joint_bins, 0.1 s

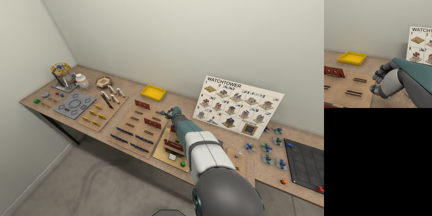R joints -94 45 88 -3 50, -27 717 104, -49 32 -81, 56 83 0, 14, tips 15 32 124, 24 61 125, 6 62 125. Torso joints 643. Base. Head 91 50. Camera -60 250 732, -1 64 -77, 100 1 0

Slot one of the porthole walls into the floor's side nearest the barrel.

128 128 128 128 128 37 128 128 128 128 128 128 128 128 128 128 135 128 138 128 128
